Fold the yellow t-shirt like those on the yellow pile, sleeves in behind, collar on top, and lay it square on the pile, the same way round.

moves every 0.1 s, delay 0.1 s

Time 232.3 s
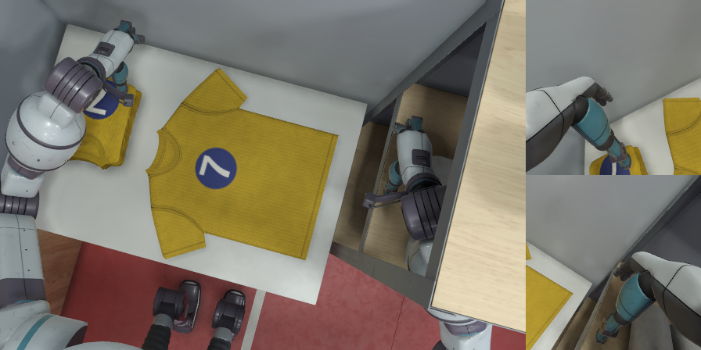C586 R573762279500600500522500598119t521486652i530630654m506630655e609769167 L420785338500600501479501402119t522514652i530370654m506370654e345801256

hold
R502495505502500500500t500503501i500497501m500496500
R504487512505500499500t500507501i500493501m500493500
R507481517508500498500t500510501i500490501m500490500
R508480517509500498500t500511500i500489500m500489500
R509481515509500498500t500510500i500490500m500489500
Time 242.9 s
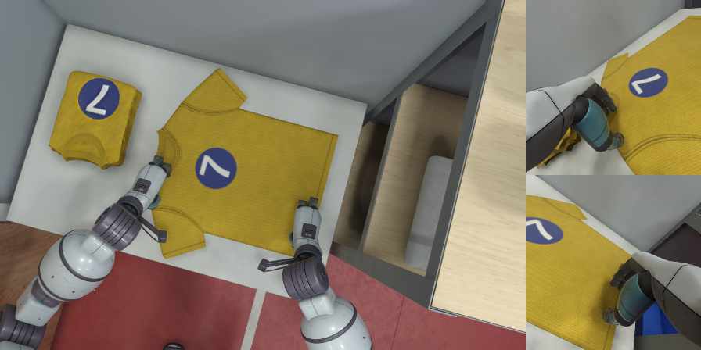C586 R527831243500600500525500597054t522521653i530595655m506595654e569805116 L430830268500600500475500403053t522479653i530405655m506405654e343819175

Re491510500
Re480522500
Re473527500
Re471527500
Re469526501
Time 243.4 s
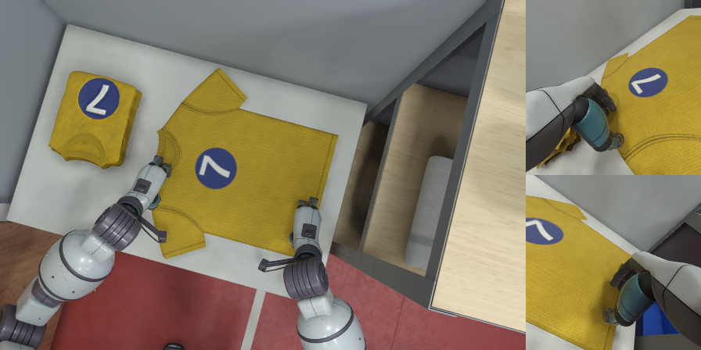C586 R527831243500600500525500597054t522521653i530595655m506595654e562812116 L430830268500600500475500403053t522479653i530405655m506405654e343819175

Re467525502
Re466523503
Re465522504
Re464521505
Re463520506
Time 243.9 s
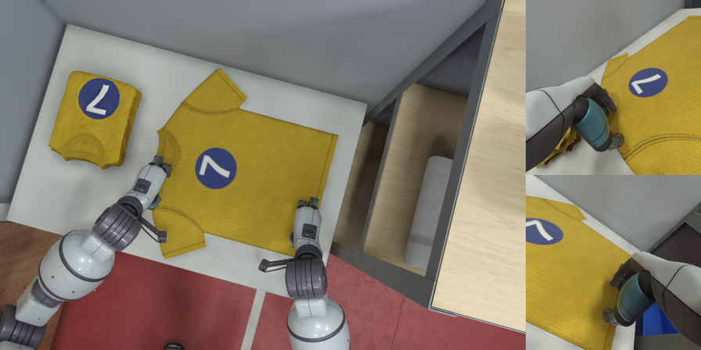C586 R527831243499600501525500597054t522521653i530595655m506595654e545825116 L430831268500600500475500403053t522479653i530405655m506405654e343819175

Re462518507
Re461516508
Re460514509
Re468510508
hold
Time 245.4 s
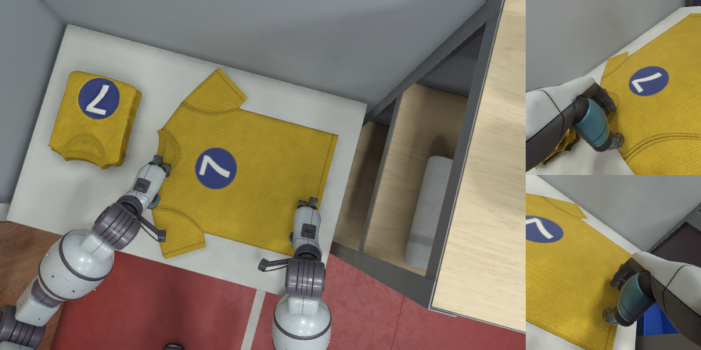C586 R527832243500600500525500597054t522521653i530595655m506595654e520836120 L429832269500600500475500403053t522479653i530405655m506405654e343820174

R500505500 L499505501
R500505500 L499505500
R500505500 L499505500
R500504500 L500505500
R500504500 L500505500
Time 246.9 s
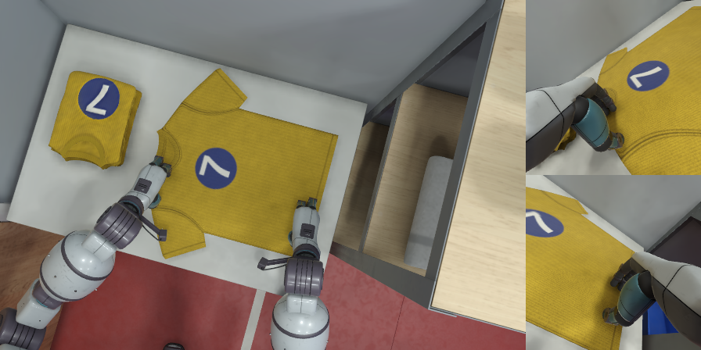C586 R527837243500600500526500597053t522521653i530595655m506595654e519837117 L428838269500600500475500403053t522479653i530405655m506405654e342821172

L500500500
hold
R500501500 L500501500501501499500
R500502500501499500500t499500500i500500499m500501500 L500502500502501499500
R500503500501499499500 L500503500502500499500
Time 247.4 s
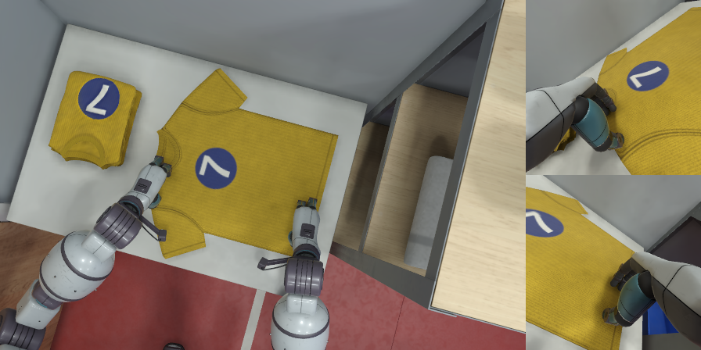C586 R527837243500600501526499597054t522521653i530595655m506595654e519837117 L428838269501600501474501403053t522479653i530405655m506405654e342821172

L500504500
hold
hold
R501504500
Ri500500501 Lt500501501
R501504501t500502500i500498500m500498500 L501505501
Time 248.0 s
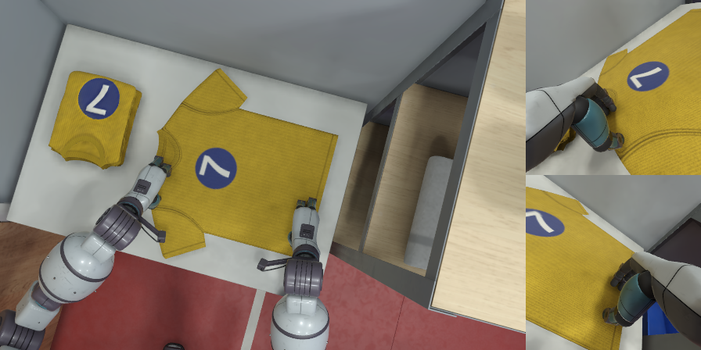C586 R527837243501600501525499597054t522521653i530595654m506595654e519837117 L428838269501600502474502403054t522479653i530405655m506405654e341822171

R501504502t500508500i500495500m500497500 L501504502t500492500i500505500m500502500
R501503503t501520497i500488498m500493499 L501505502t501480497i500513498m500506499
R501504504t502533492i500480496m500490497 L501504503t503468492i500520496m500511498
R501504504t503533490i500479495m500488497 L501504503t503466490i500521495m500513497
R501502503t502519494i500486497m500490498 L501503503t502480494m500511498
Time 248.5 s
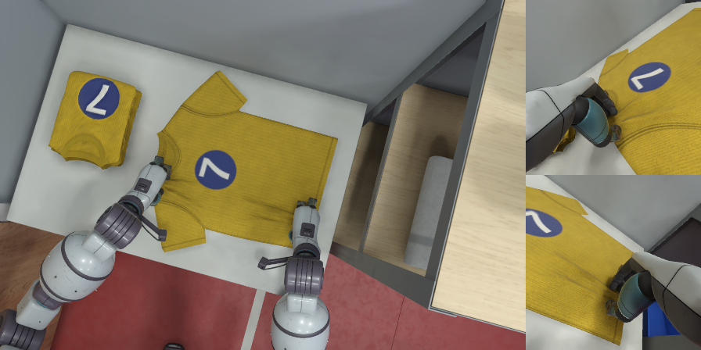C586 R527838244501600501525499597018t523545649i530580652m506586652e519837117 L429838270501600502474502403019t523456649i530421652m506413653e342822171

R501501502t500505499m500493500 L501501502t500494499i500507499
R500501502t499497503i500498501m500497501 L501501502t499504503i500502501m500503501
R500502503t499494504i500500502m500499502 L501502503t499507504i500500502m500501502
R501503503t499492504i500502502 L500503503t499508504i500498502
R501504503t499493503i500503501 L500503503t499507502
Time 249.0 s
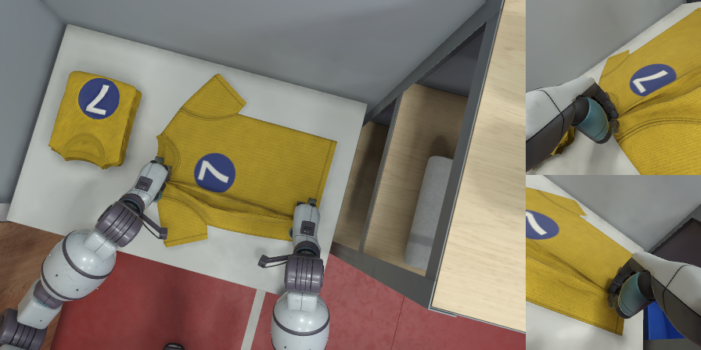C586 R527838245501600502525498597004t523550649i530573652m506578652e519837118 L429839271501600502474503403005t523451649i530428652m506422652e342821172

R501504503t499491503i500505502m500502502 L501504503t499508502i500495501m500498501
R501504503t499490503i500506502 L501504504t499509503i500494502m500498502
R501505503t499490503 L501504504t499509503i500494502
R501505503t499494502i500502501m500499501 Lt499505502i500498501m500500501
R501505503t500501500i500499500m500500501 L500505503t500499500i500501500
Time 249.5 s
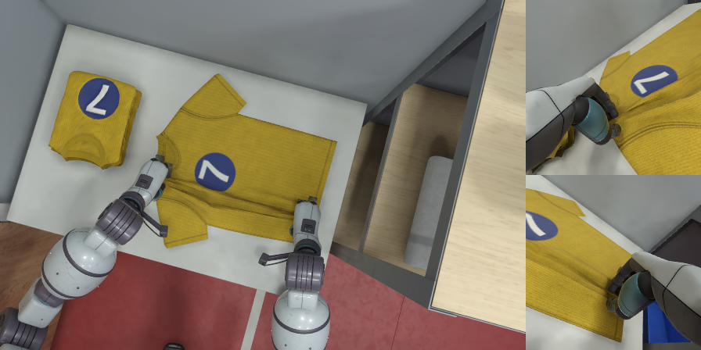C586 R528838247501600502525498597014t522543652i530577654m506578654e519836119 L430838273501600503474503403017t522459652i530423654m506421654e343821173

R501505503t501512497i500492498m500497499 L500505503t501487497i500508498m500504499
R501505503t502524492i500485495m500493497 L501504504t502475491i500515494m500507497
R501504503t503528488i500483493m500492496 Lt503470488i500518493m500509496
R501503502t503522490i499485494m500493497 L500503502i500515494m500508497
R501503502i499485494m500495498 L500503502
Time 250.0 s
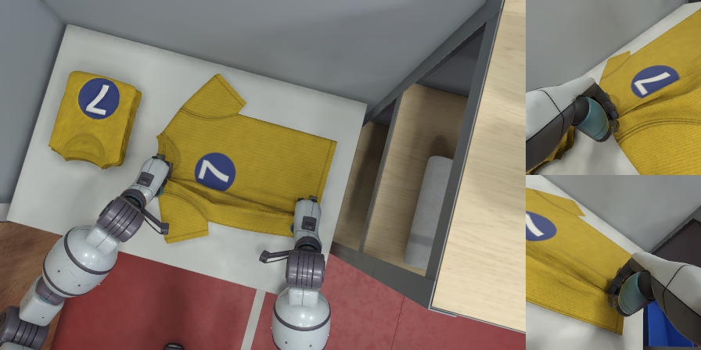C586 R528838248501600502525498597000t523553649i530571652m506571651e520836120 L430839274501600502474503403000t523448650i530429652m506427652e344821173

Rt503521491
R501504502t503522491i500483494m500496499 L500504502t502477490i499517494m500506498
R501504502m500495499 L500504503
R501504502t503522490i500482493 Lt502476490
Rt503523490i499481493m501494499 Lt502475489i498518493m501506498
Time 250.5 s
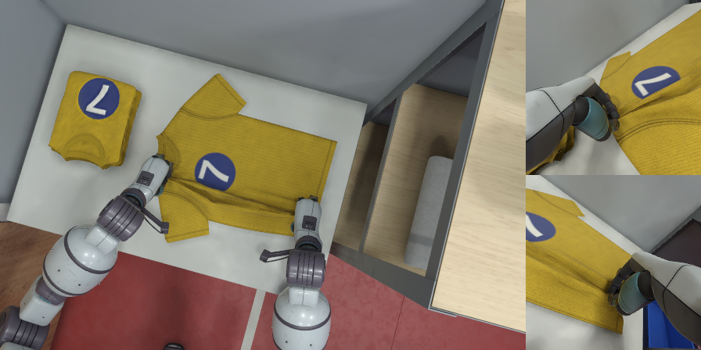C586 R528838248501600502525498597000t523553650i530571653m506569651e520836121 L430838275501600503474503403000t523448650i531430653m506430651e344821174

Rt503524489
Ri499481492 Li499519492m501506498
Rt503525489i499480492m500494498 Lt503475488m500506498
hold
Li499520492m500506498
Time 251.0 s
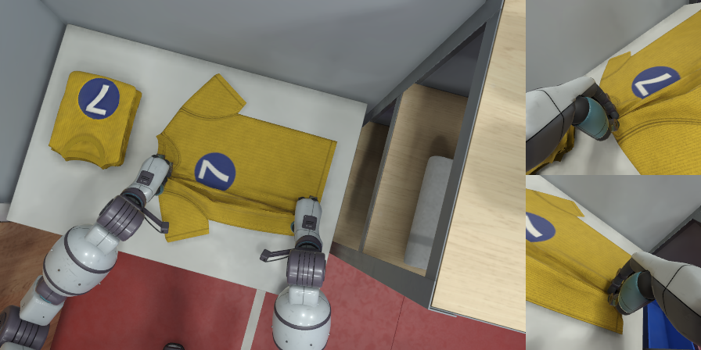C586 R528838249501600502525498597000t522553650i529571654m506567652e520836121 L430838275502600503474503403000t523448650i530430653m506432652e344821174

Rt504526488i500479491 Lt503474489
Rm501494497 Lt503474488
Lt504473488m500506497
Lt504473488i501521492
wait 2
Lt504472487i501522491m501507497
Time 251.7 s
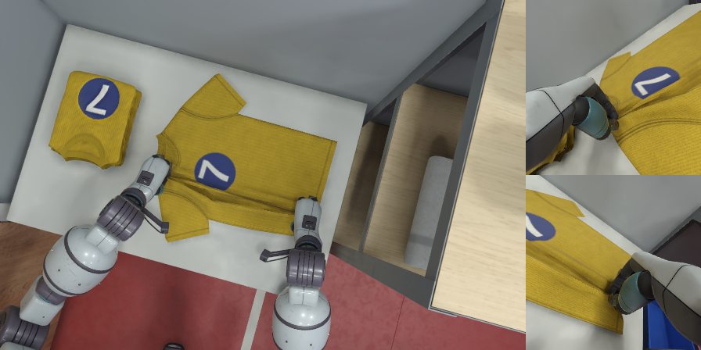C586 R528838249501600502525498597000t521553651i528571654m506567652e520836121 L430838275502600503474503403000t521448651i527430654m505433652e344821174

R501504501 L499504501499500501500
R501503501 L499503502498500501500i502522491
R502501502498501501500 L499500503498500501500
R502499502 L499498503498500502500
R502496503 L500495503
R502494503 L500492503499500501500t503472487
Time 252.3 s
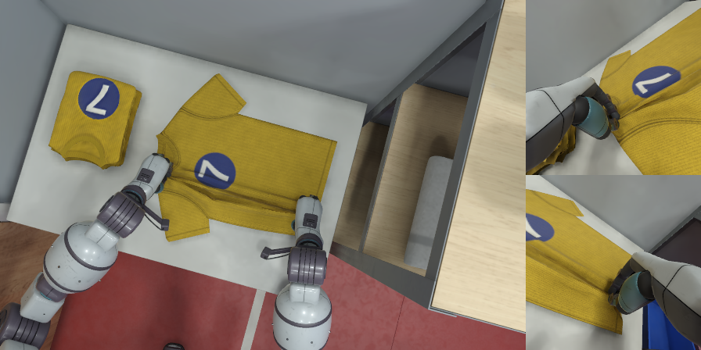C586 R529837249500600500526500597000t521554651i528571654m506567652e520835123 L430838276500600500474500403000t522447651i531431654m506433652e345820176

R502492504 L501491504m501507497
R502491505t504526488 L501490506
R503489507499500500500 L502489508
R503488509i501478491 L502487510m500507497
R504486512 L503485512
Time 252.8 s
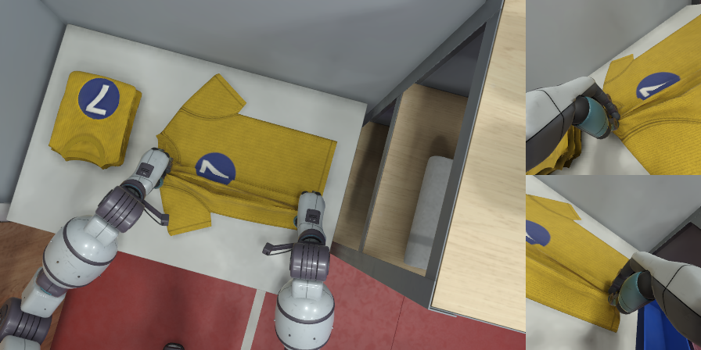C586 R530832252500600499526501597000t521554651i528571654m506567652e521833127 L431832279499600500474499403000t522447651i532432654m507433652e347818179

R504484514 L504483514i497521491
R505482516t504527487m500493497 L504483516
R505482517 L504482517t504472487
R505481517 L504482517m501508496
R505481517 L504482517
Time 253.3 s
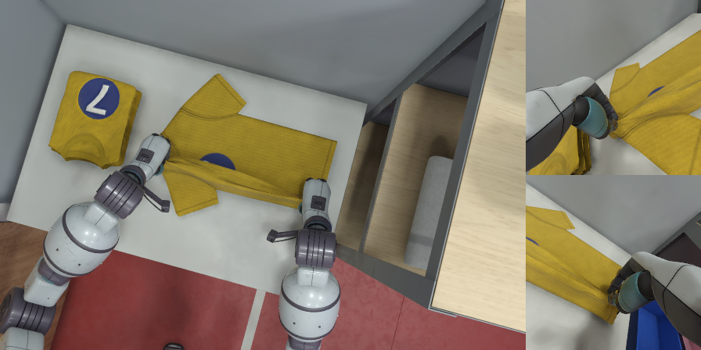C586 R532823260500600499526501597000t522554651i530571654m506566652e523828137 L433823287499600499474499403000t518447651i526431654m506433653e352813187

R505482517 L505482517
R505483517 L504482517
R504483516 L504483517
R504483515 L504484516i503522490
R504484516 L505483515
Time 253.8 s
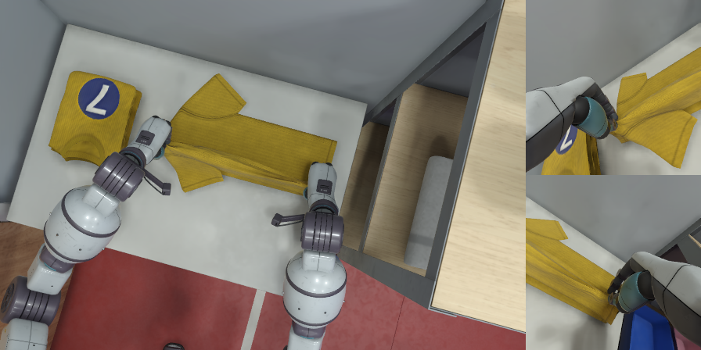C586 R535813269500600499526501597000t522554651i530571654m506566652e524821148 L435814296499600499474499403000t518447651i526431654m506433653e358806195

R505484516 L505483516
R505483517 L504484517
R505483517 L504483517
R505484517 L505483516
R505484516 L505484516
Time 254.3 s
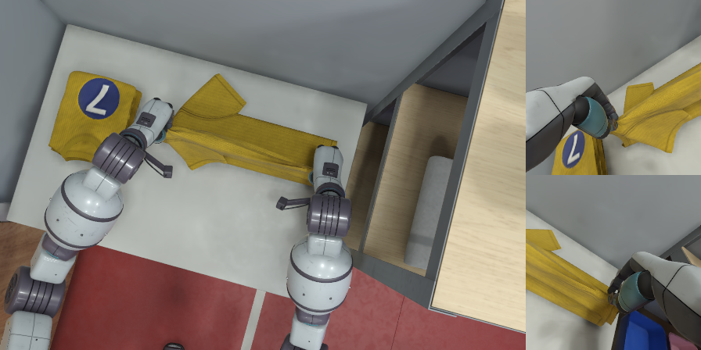C586 R537805278500600499526501597000t522555651i530571654m506566652e525813158 L437805305500600499474499403000t519447651i526431654m506433653e363799202

R504485515501500500500 L504485515e507484512
R504486514 L504486514
R503488513 L503487513
R503489511 L503490511
R502492509 L503492509
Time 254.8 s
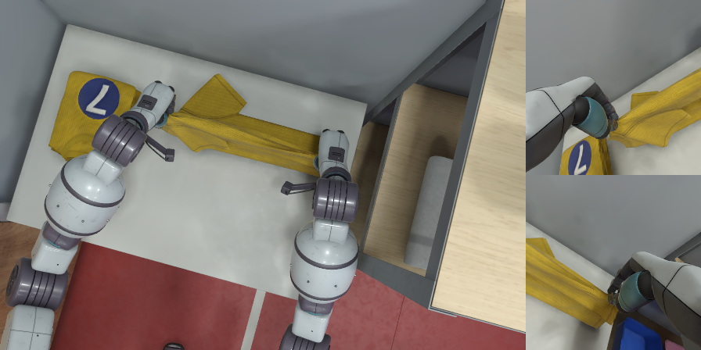C586 R539797286500600499526501597000t522555651i530571654m506566652e526805165 L439797313500600499474499403000t519447651i526431654m506433653e368791208

R502493507 L502493507
R502495506 L501494506
R502495505 L501495505
R501496505 L501496505
R501497504 L501497504
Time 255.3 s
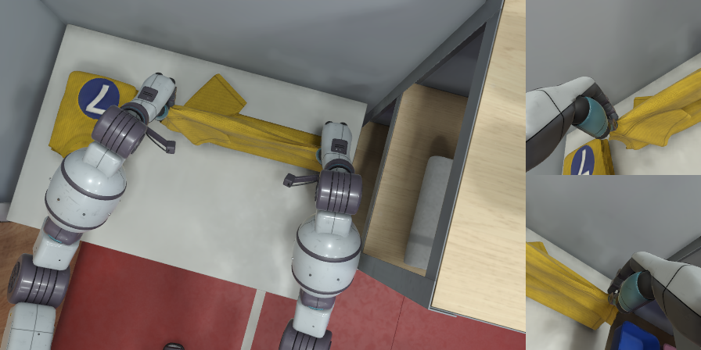C586 R540794289500600500526500597000t522555651i530571654m506566652e526801169 L440794316500600499474499403000t519447651i526431654m506433653e371787210

R501498502 L501498503
hold
hold
R500500500
hold
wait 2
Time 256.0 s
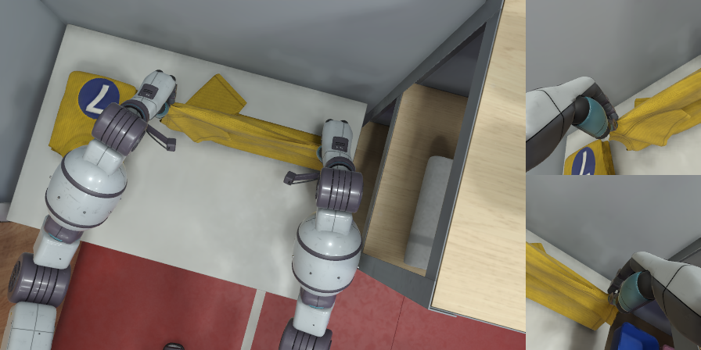C586 R540793290500600500526500597000t522555651i530571654m506566652e526800170 L441794317500600499474499403000t519447651i526431654m506433653e371786211

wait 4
R500498500503500499500 L500498500503500499500
R500497501507500498500 L500497500507499498500
R500496500508500498500 L499496500508499498500
R500495500508500498500 L499496500508500498500
R501495500508500498500 L500496500508500498500
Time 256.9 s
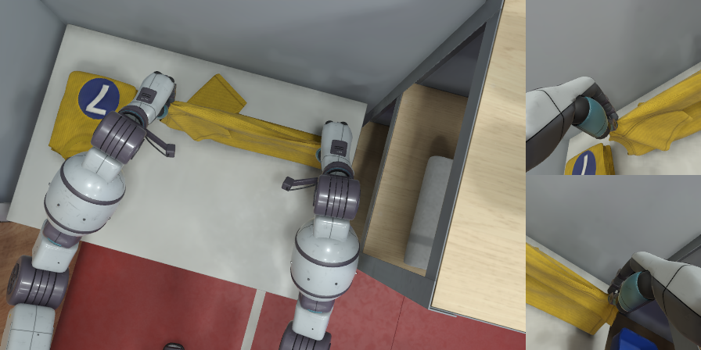C586 R540792291502600509526491596000t522555651i530571654m506566652e526803167 L441792318502600509475509404000t519447651i526431654m506433653e369789209

R500498500508500498500 L500497500508500498500
R500497501508500498500 L500497500508500498500
R500497501508500498500 L500496501509500497500
R500496501509500497500 L500497501508500497500
R500496500509500497500 L499497500508500498500
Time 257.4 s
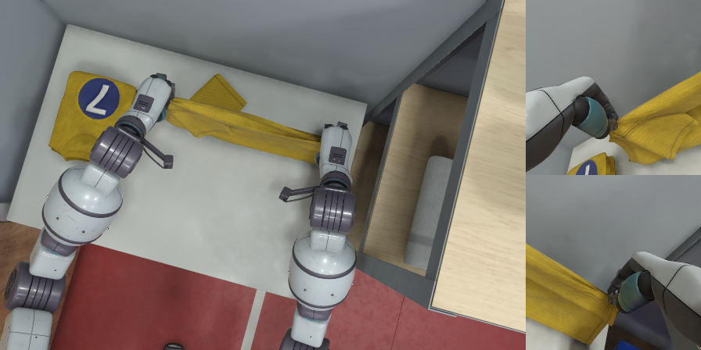C586 R541790292506597524525476594000t522555651i530571654m506566652e526808162 L441790319506597524476525406000t519447651i526431654m506433653e365795205

R500497500508500498500 L500496500508500498500
R500496501508500498500 L500497500508500498500
R500497501508500498500 L501497501509500498500
R500497500508500498500 L500497501508500498500
R500498500 L500498500505500498500
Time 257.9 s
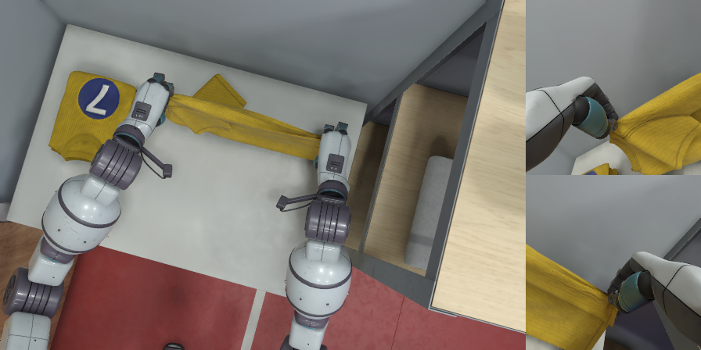C586 R541788293510592538524461589000t522555651i530571654m506566652e525814157 L441788319509592538477539411000t519447651i526431654m506433653e362800201

hold
hold
hold
hold
hold
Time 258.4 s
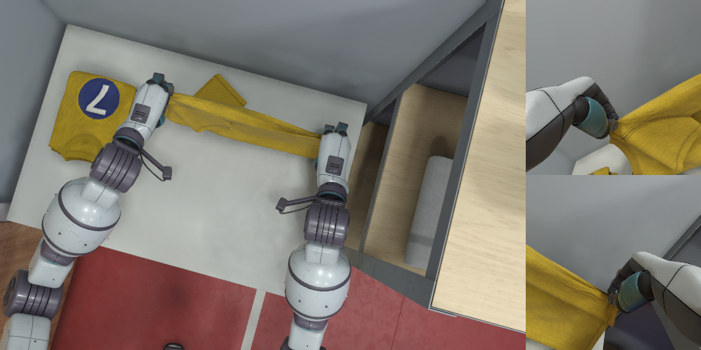C586 R541787293511591540523458588000t522555651i530571654m506566652e524815155 L441787320511591541477542412000t519447651i526431654m506433653e361801200

hold
hold
hold
R500501500 L500501500
R500505498 L499506499
R499510497 L499511497
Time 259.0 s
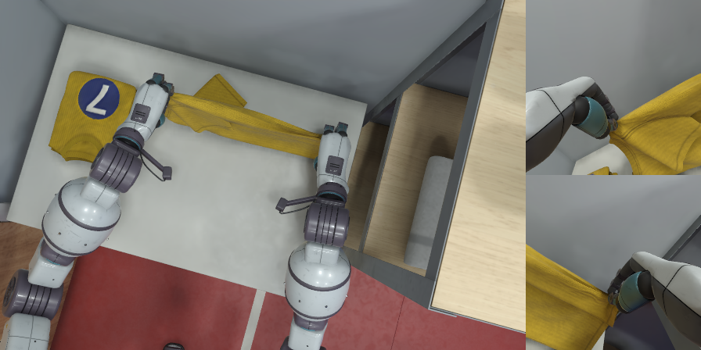C586 R541788293511591540523458588000t522555651i530571654m506566652e524815155 L441787320510591541477542412000t519447651i526431654m506433653e361801200

R499512495501500499500 L499512496
R499512494 L499511495
R499511494 L498510494
R498509493 L498510493
R498509492 L498509493e492504495
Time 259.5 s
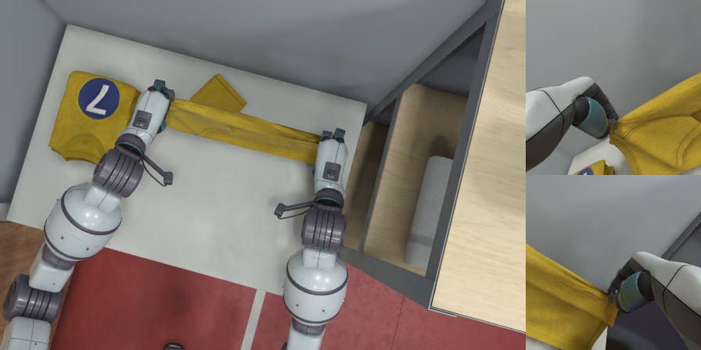C586 R540793290511590541523457587000t522555651i530571654m506566652e524819151 L440794317510591541477542412000t519447651i526431654m506433653e360805196

R498508492 L498508492e492504495
R498507492 L497507491
R497507490 L498507490
R497506488 L497506489
R497505487 L497505488
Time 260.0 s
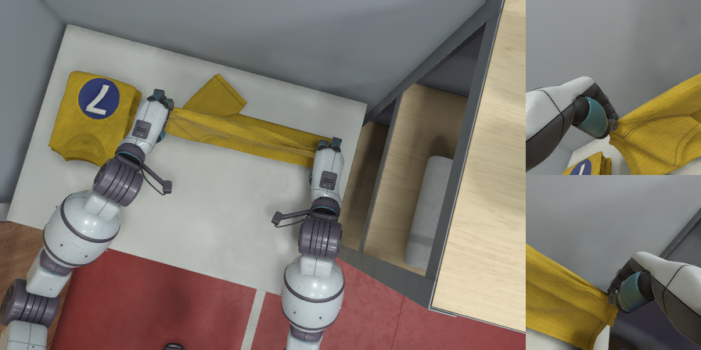C586 R539798285511590541523457587000t522555651i530571654m506566652e523823146 L439798312510591541477542412000t519447651i526431654m506433653e356808193

R497505487 L496505487
R497504487 L496504486
R496503485 L495503485
R496503484 L495504485
R496502483 L496503484
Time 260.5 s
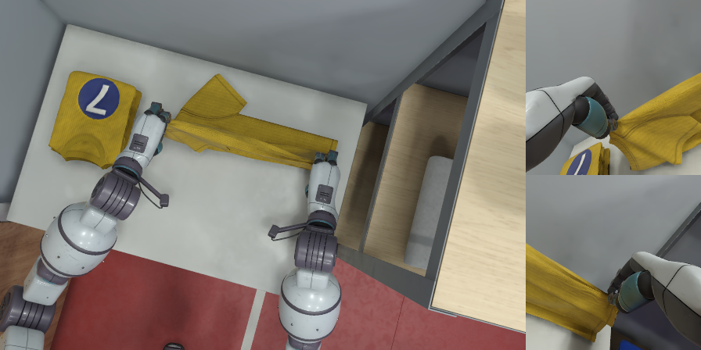C586 R537800278511590541523457587000t522555651i530571654m506566652e523827139 L437800305510591541477542412000t519447651i526431654m506433653e353812188

R496503483 L496503482
R496503482501500500500 L495503482500500500500
R495503481 L494502482
R495503482 L494503482501500499500
R495504483500500500500 L495504483
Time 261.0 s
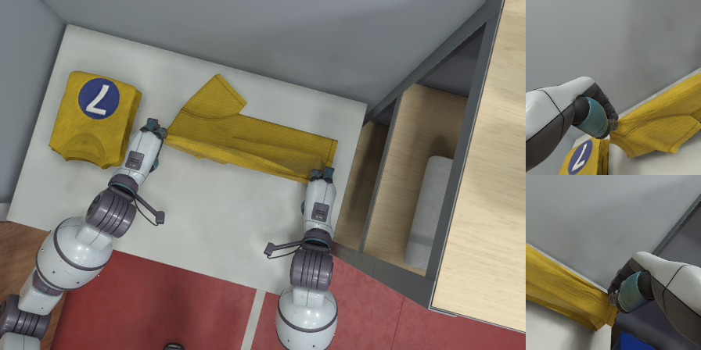C586 R535801268511590543523456587000t522555651i530571654m506566652e522831131 L435801295511590542477543413000t519447651i526431654m506433653e348815182

R495506483 L496506483
R496507484501500500500 L496506484501500500500
R496508484502500499500 L495509484
R496509484 L495510484502500500500e487506485
R496511484501500500500 L496510485
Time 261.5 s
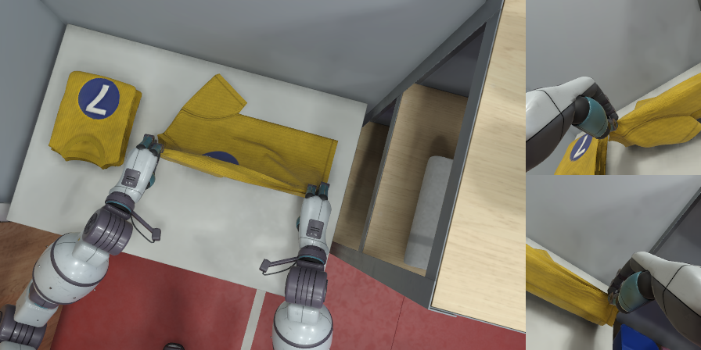C586 R532805259512589544523454586000t522555651i530571654m506566652e520835122 L432805286511589544477545414000t519447651i526431654m506433653e343820175

R496511485502500500500 L496512485502500499500
R496513485 L496513485
R496513485502500499500 L495513484502500500500
R496513484 L495513485502500500500
R496513484502500500500 L496514485
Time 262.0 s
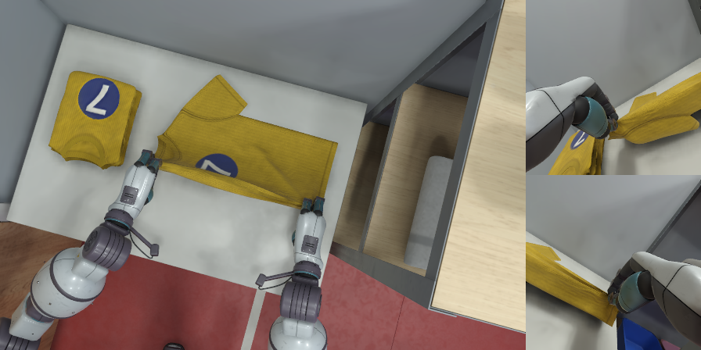C586 R530811251513587547522451584000t522555651i530571654m506566652e518840110 L430811278512587547478549416000t519447651i526431654m506433653e338824165

R496514485502500500500 L496514485501500499500
R496515485 L496515484502500499500
R496515485501500499500 L496516485
R496516485502500499500 L495515485502500500500
R496516485 L496515486
